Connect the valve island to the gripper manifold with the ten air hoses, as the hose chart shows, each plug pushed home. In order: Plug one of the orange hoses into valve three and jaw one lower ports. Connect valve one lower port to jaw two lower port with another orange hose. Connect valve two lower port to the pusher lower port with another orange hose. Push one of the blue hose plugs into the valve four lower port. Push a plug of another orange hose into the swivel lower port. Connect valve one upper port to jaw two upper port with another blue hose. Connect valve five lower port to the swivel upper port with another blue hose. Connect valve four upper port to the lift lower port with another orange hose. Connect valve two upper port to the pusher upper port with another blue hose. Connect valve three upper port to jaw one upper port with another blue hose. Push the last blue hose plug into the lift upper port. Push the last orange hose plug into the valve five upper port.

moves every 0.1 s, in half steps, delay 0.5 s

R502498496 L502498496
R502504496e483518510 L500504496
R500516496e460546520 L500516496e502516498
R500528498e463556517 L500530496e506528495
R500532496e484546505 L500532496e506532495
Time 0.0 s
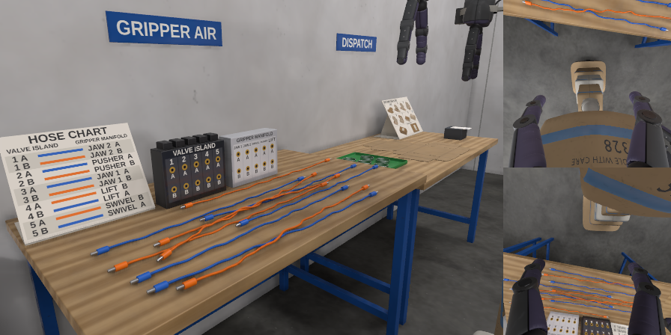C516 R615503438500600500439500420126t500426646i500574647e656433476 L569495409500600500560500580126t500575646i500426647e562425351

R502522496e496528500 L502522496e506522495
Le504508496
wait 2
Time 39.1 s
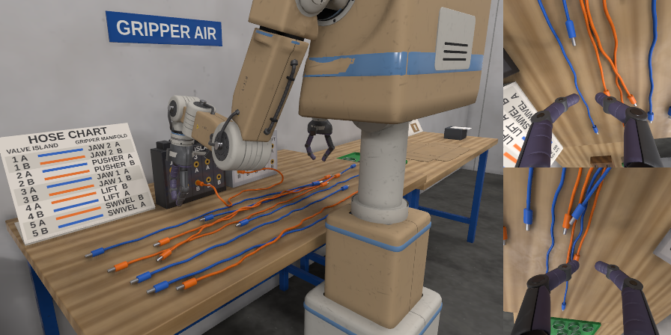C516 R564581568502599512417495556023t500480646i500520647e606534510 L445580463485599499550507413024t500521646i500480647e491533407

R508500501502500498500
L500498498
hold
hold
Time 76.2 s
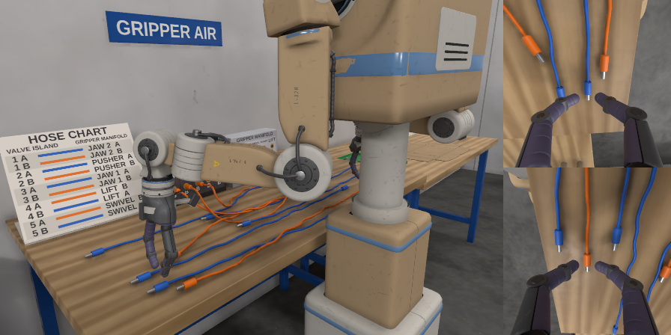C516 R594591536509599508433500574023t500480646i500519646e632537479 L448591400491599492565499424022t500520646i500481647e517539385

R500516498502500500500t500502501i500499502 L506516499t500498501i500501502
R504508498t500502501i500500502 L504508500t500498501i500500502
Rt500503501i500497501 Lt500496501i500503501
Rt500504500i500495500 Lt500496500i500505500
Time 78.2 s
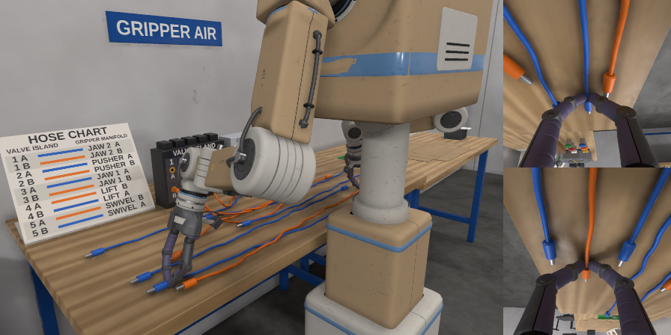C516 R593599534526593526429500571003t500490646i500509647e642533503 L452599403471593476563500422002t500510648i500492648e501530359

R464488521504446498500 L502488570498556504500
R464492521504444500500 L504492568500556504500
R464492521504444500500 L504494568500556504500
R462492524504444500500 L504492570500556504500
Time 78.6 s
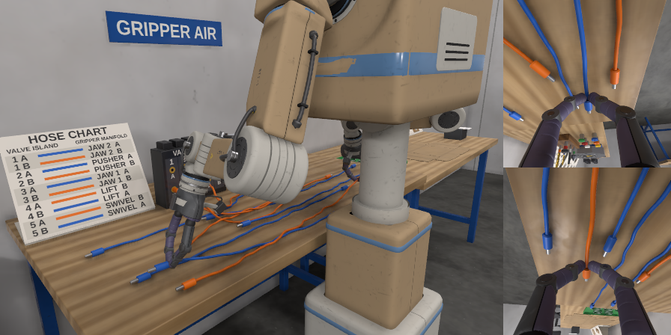C516 R588591537521593531418499557003t500490646i500509647e642533504 L452591411467592481550501414002t500510648i500492648e499530359

R458494526504446500500 L503492576500554502500
R451492531504448502500 L504492584500550502500i500515493
R447492533502466502500 L503492580502532500500i500514494
R449490531500486500500 L502492566502514500500
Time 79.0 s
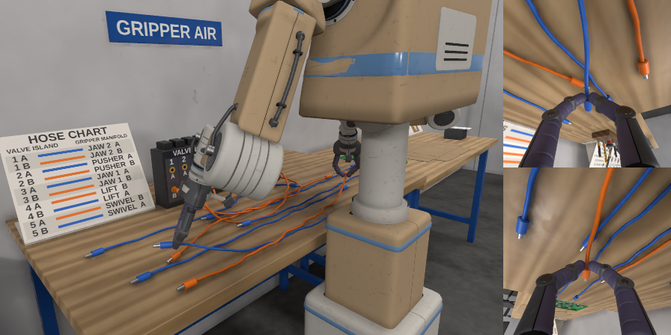C516 R579589543508591540402500520003t500490646i500509647e641532509 L452589427459591496512501401002t500510648i500491648e492529363

R467492517 L504494540
hold
R502496498502500502500
hold
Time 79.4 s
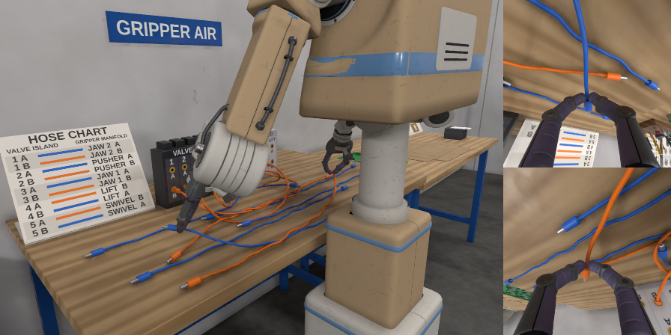C516 R569588549493590543402500483003t500490646i500509647e640530513 L453588444457590510475500403002t500510648i500491648e487530369

R502498500
hold
L500498500
hold
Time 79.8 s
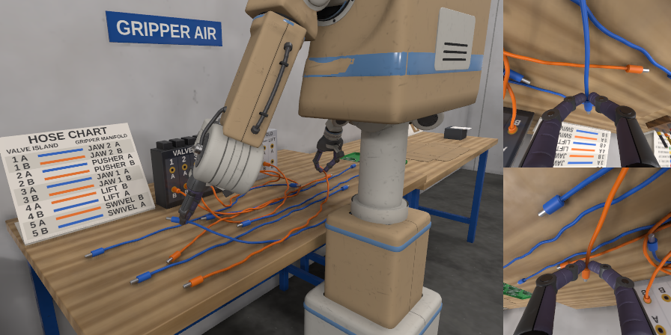C516 R563587552492590542402500480003t500490646i500509647e633532513 L453587451458590512472500404002t500510648i500491648e486532377

B500496500
B500484500
B501469500
Li500515494 B501460500
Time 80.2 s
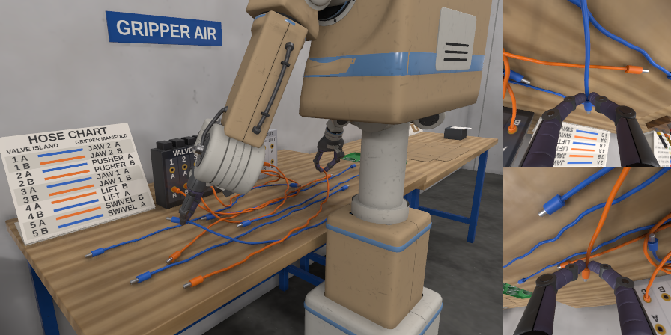C516 R563587553491590543402500479003t500490646i500509647e634532514 L453587451458590513472500404002t500510648i500491648e486532377

B501458500
B501467500
B501482500
Li500514494
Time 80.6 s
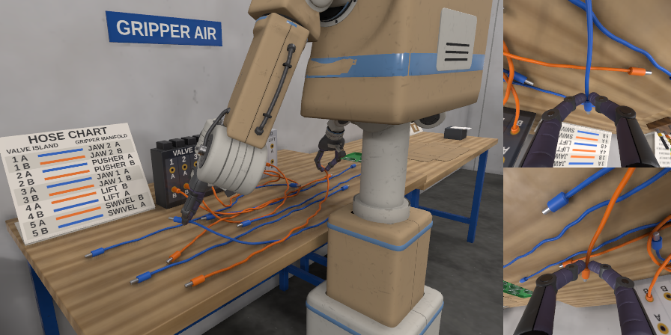C516 R565587555491590543402501479003t500490646i500509647e636532516 L455588453459590513472501404002t500510648i500491648e488532379

hold
hold
hold
hold
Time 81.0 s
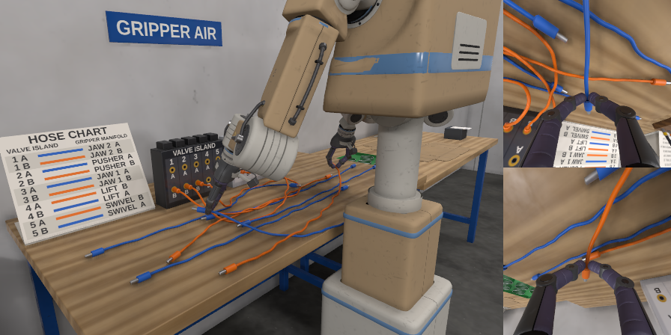C516 R578588567491590542402500479003t500490646i500509647e647532527 L468587466458590512472500404002t500510648i500491648e500532390

hold
hold
hold
R479496494 L504494518
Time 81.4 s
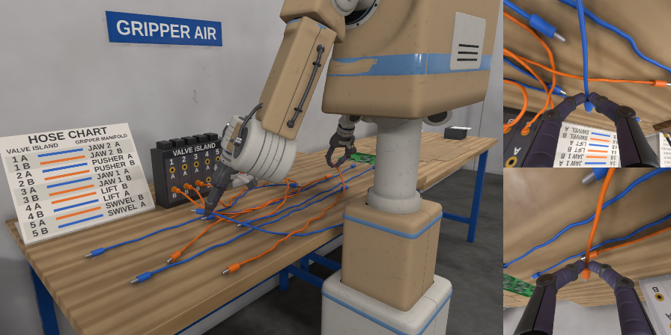C516 R577587566491590543402500479003t500490646i500509647e648532528 L467587465458590513472501404002t500510648i500491648e501532390

R457494490500496500500 L510492539500502500500
R432494486498490500500 L513488559500510498500
R416492482494482503500 L515486573498518498500
R399488477492472505500 L518484591498528496500
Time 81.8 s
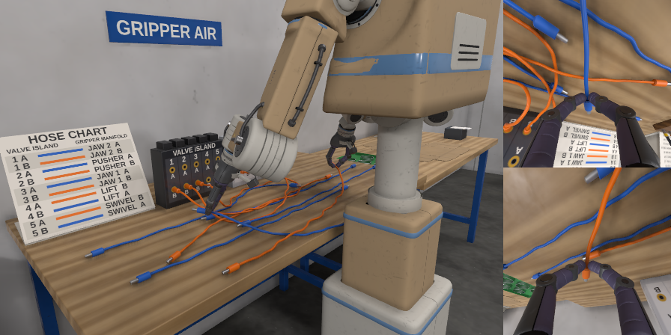C516 R578587567491590543402500479003t500490646i500509647e648532528 L467587465458590513472500404002t500510648i500491648e501532391

R387484474492464505500 L521482602497536494500
R381480475492460505500 L522478608497542494500
R381476475490458505500 L520478611497542494500
R384474481490462505500 L516480607497538494500
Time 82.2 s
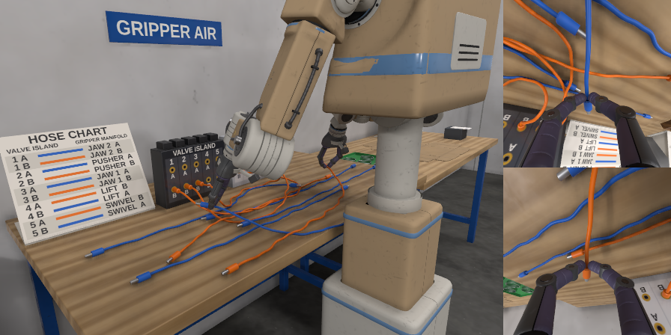C516 R567587565489590541403500475003t500490646i500509647e641532529 L469586475460590514467500405002t500510648i500491648e500533397

R392474488492468505500 L507482598498532496500
R408478502494476505500 L495482581500522498500
R425482515496486502500 L484484566502512498500
R450486523 L478488546
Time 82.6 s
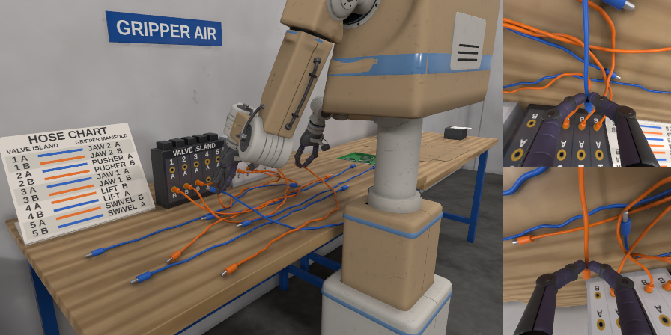C516 R541584559477592531413495450002t500490646i500509647e623533528 L473582497468592522443499418002t500510648i500491649e503533416

R470488523 L478492528
R489492515 L489496509
R498494504500500502500 L498496500
hold
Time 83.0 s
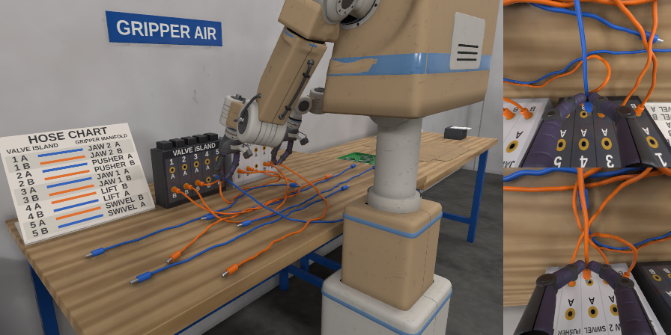C516 R519580558469593520426490433002t500490646i500509647e603526530 L474579517475593526427500431002t500510648i500491649e502527435

hold
hold
hold
R502502498 L502502498
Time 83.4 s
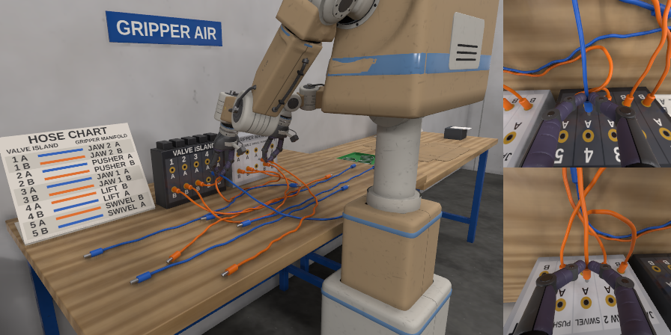C516 R513578562469593520427490432002t500490646i500509647e595519533 L470579523476593526427501432002t500510648i500491649e499522442

R502516498e495510509 L502514498e493508507
R504528498e495524511 L502528498e489522507
R502534500e495530511 L500534498e489530509
R500522500e493520511 L500526498e491520507
R502510498e495506509
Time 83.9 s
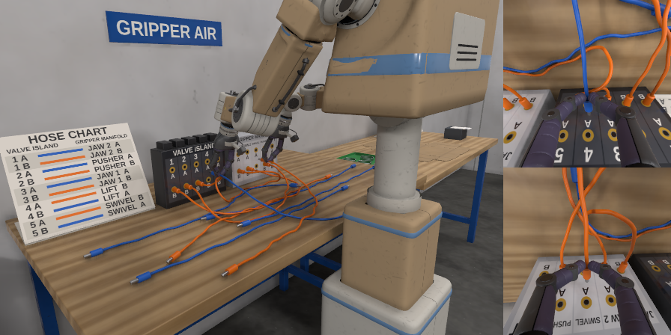C516 R513578562468593520427489432002t500490646i500509647e595519533 L470578523476593527427501432002t500510648i500491649e499522442

hold
hold
R504498498
hold
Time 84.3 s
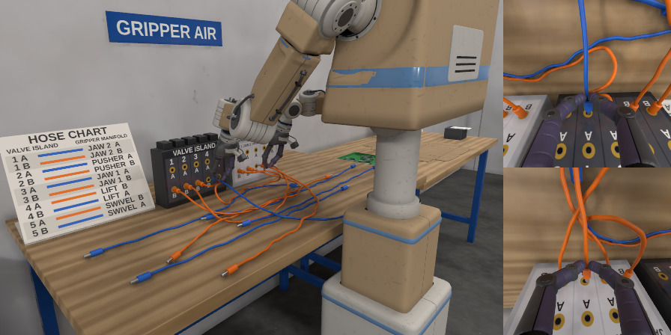C516 R513585562468593520427489432002t500490646i500509647e595524534 L470585523476593527427501432002t500510648i500491649e498526442

R502498500 L500498502
R499498508 L499500508
R495500516 L495502514
R492498517 L491500515
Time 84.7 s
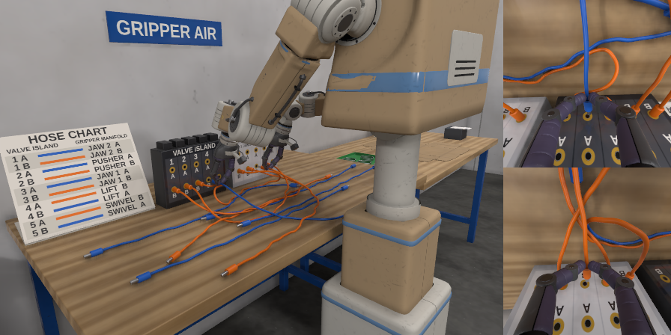C516 R513586562468593520427489432002t500490646i500509647e595525535 L470586523476593527427501432002t500510648i500491649e497528442

R493496511 L489498511
R493494507500502500500 L491496507498504500500
R494496503500504498500 L492494503498506498500
L494492503
R498496500500502500500
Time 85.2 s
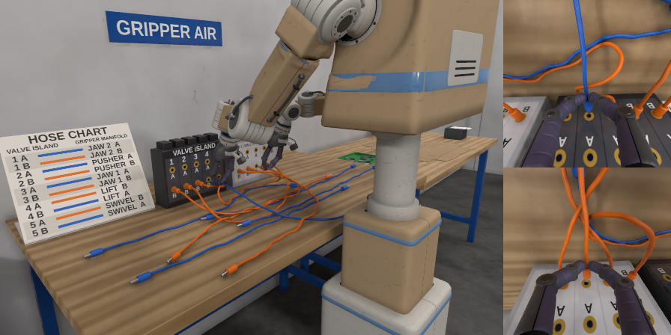C516 R512586564468593519427489432002t500490646i500509647e594524536 L470586525476593527427501432002t500510648i500491649e497526444

L496496504500500500500
hold
hold
hold
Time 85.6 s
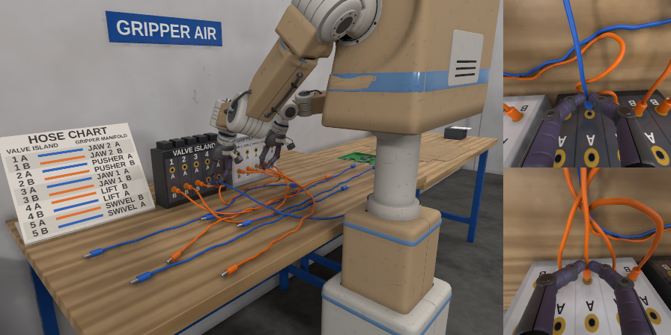C516 R511586566469593520426490433002t500490646i500509647e591521537 L468586526477594525425500433002t500509648i500491649e496523447

hold
hold
hold
hold
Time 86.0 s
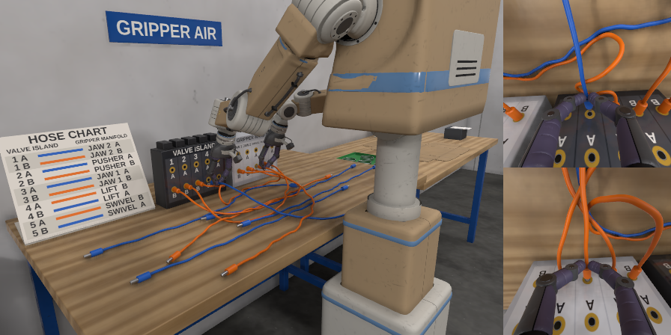C516 R510586566470593520426490434002t500490646i500509647e590520537 L468586527478594525425500434002t500509648i500491648e496522448

hold
hold
hold
hold
L494496503
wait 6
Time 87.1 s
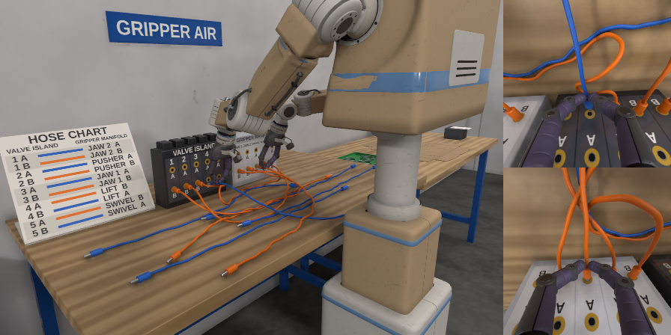C516 R510586566469593520426490434002t500490646i500509647e590520537 L468586527478594525425500434001t500509648i500491648e496522448

L502496498
L507498493500500502500
L509500491
L509498489
L507496491
L506496495
hold
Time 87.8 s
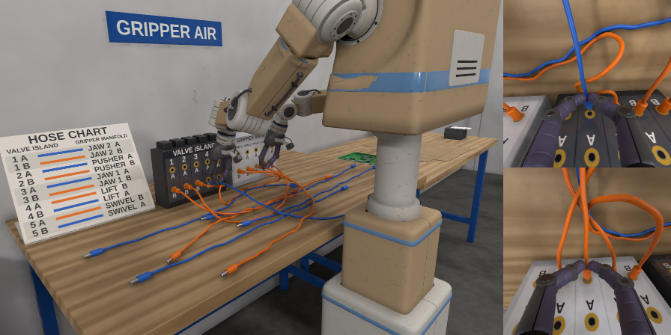C516 R510586566470593520426490434002t500490646i500509647e590520537 L468586526478594525425500434001t500509648i500491648e496523448

hold
L502498498
hold
hold
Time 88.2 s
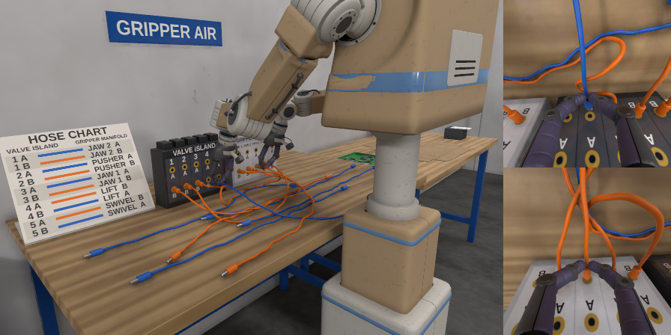C516 R510586567470593520426490434002t500490646i500509647e590521537 L469586525477594525425499434001t500509648i500492648e496525446

hold
hold
hold
hold
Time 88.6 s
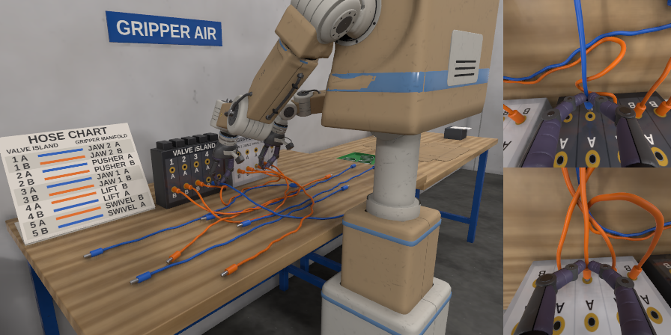C516 R510586567470593520426490434002t500490646i500509647e590521537 L470587525477594525425499434001t500509648i500492648e496525446

hold
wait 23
Li500515494
hold
hold
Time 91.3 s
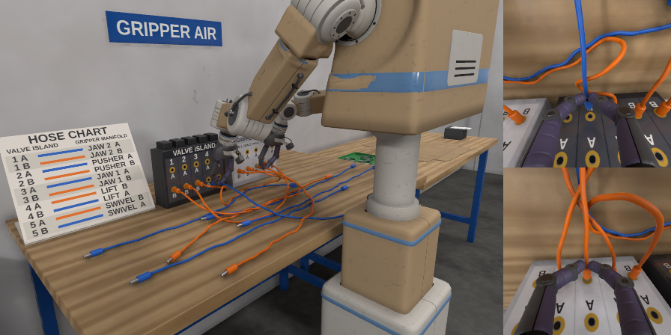C516 R510586567470593520426490434002t500490646i500509647e590521537 L470587525477594525425499434001t500509648i500492648e496525446

L502492498
R500496500500502500500 L500488500
R498496500 L500486500
R496496500500502500500 L498486500
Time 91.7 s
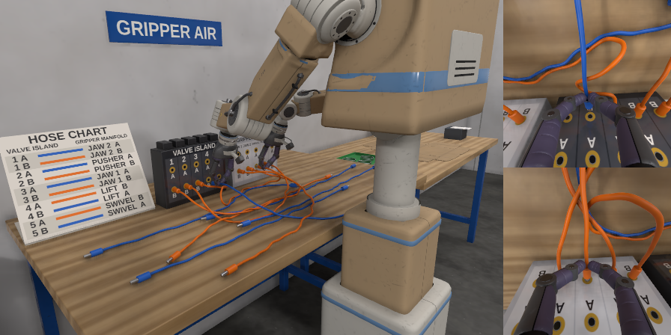C516 R510586567470593520426490434002t500490646i500509647e590521537 L470587525477594525425499434001t500509648i500492648e496525446

R496496502500502500500 L498488502
R495496507 L496492504
R493494511 L494496505
R493494511 L494500503504504504500
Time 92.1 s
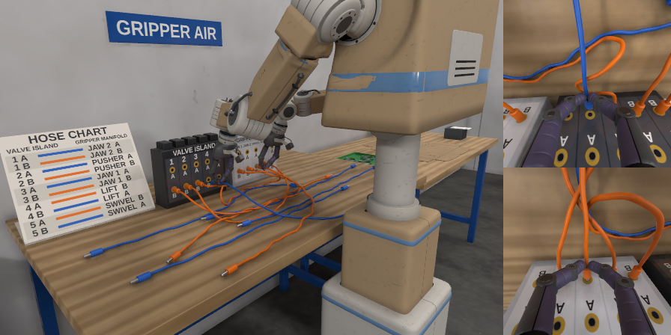C516 R510586567470593520425490435002t500490646i500509647e590520537 L469585525477594525425499434001t500509648i500492649e496525446

R493494509 L494504501509506509500
R491492509 L498504498509504507500i500514494
R491490511
R491492513
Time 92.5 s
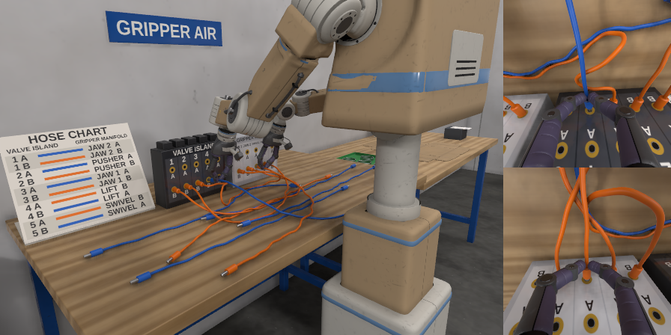C516 R509586567470593520424490435002t500490646i500509647e589519537 L469584526477594525425499434001t500509648i500492649e496524447

R491494513
R495496509
R502496500
R504496498
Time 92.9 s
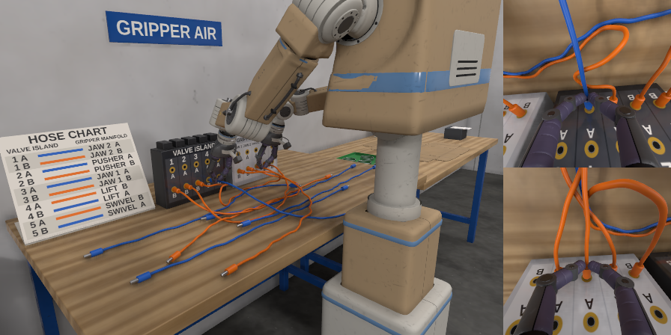C516 R508586568471594520425490435002t500490646i500509647e586517537 L468585526474592530423499436001t500509648i500492648e495525445

R508496495
R509496493
R511496491
hold
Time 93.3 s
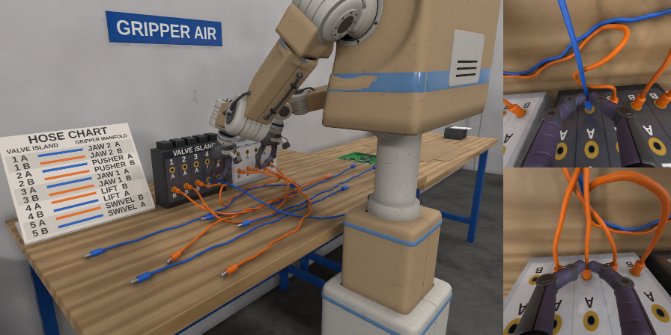C516 R507586569471594520425490435002t500490646i500509647e585515537 L467585527475592530423499436001t500509648i500492648e495525445

Rt500508497i500488495
Rt500509496i500487494
Ri500485494
Rt500510495i500484493
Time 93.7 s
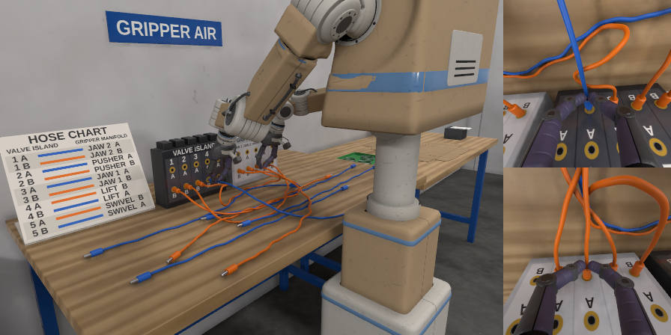C516 R508586568470593520424490435002t500490646i500509647e587518537 L467585527475592530423499436001t500509648i500492648e495525444

Rt500511495i500483492 L498498500502502504500
Rt500512494i500482491 L496502500507504507500
Rt500513494i500481491 L492502503507502505500
R507498493t500514493i500480489 L491500507
Ri500479489 L491498509502500502500
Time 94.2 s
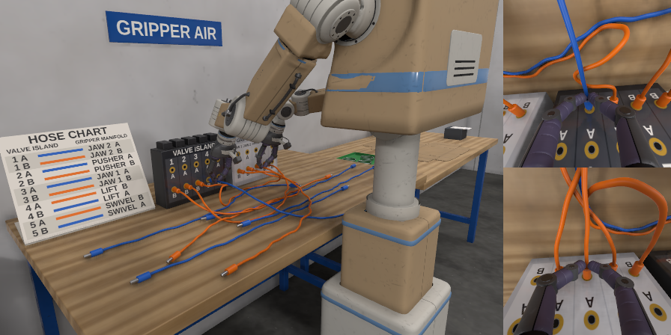C516 R508586568470593520424490435002t500490647i500509647e588519537 L467585527475592530423499436001t500509648i500492648e495525444

L493494509
L489492511
L489492513
L489492513
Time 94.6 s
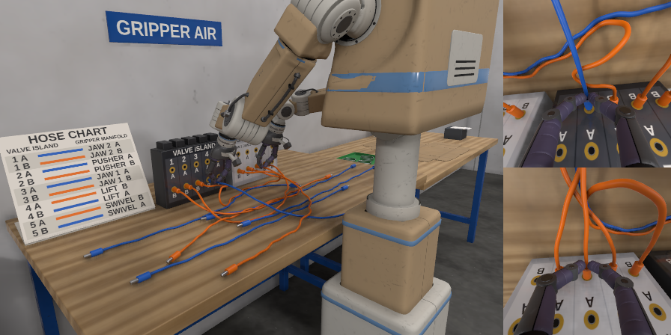C516 R508586568470593520424490435002t500490647i500508647e588519537 L466586527472590533422499437001t500509648i500492648e494526443

L491496509
L493496507
L496496502
Rt500515493 L500496500
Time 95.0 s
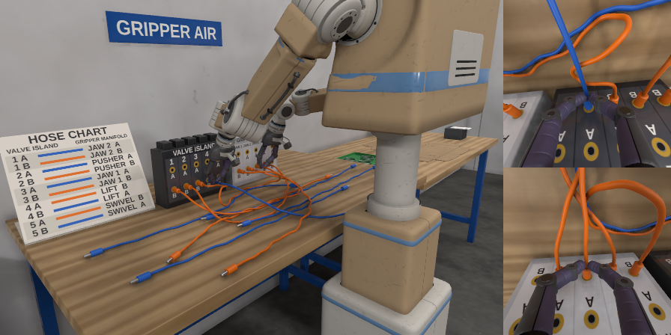C516 R508586568470593521424489435002t500490647i500508647e588519537 L465586528472590533422498438001t500509648i500492648e494525444

L502498496
L505496493
L507496491
L507498491
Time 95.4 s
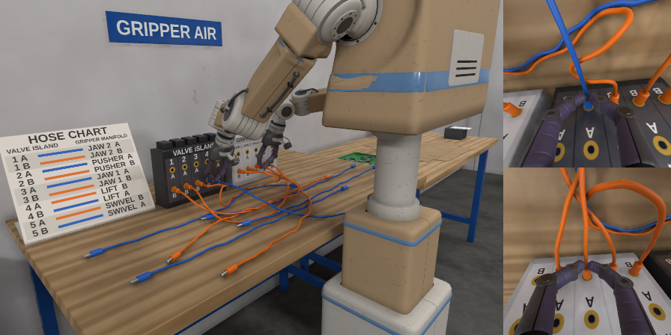C516 R509586568470593521424490435002t500490647i500508647e588518537 L465586529472590533422498438001t500509648i500492648e493524445

Li500514494
Lt500488495i500515493
Lt500487495i500517493
Lt500486494i500518492
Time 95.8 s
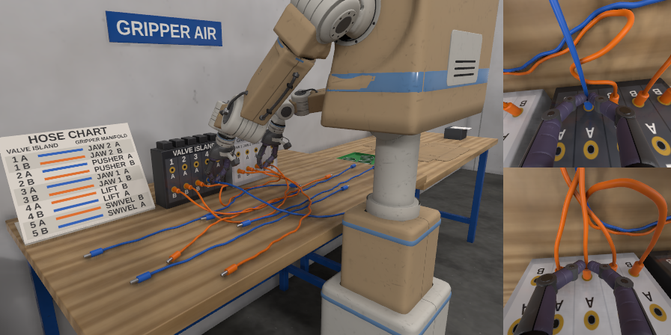C516 R508586568470593520424490435002t500490647i500508647e588519537 L465586528472590533422499437001t500509648i500492648e493525444

R506496495t500512494i500482491 L506496495t500489495i500515493
R504494498t500504497i500494496 L504494496t500498497i500505496
R508484495t500494499i500507499 L505486493t500508498i500493498
R513470487t500491500i500512500 L511470489t500511498i500488498
R524462476t500489501i500514501 L522462478500500498500t500511500i500487500
R533466467t500494500i500509501 L531466467t500506500i500492500
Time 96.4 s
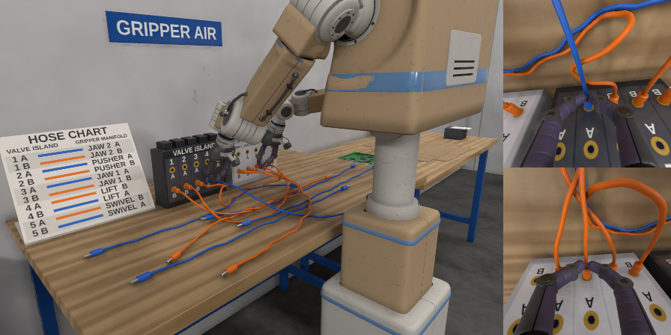C516 R508586568470593520424490435002t500490647i500508647e589519537 L466586528471590534422499437000t500509648i500492648e493526442

R531476469t500498500i500503500 L527478469
L514490483
R504496496 L506496495
hold
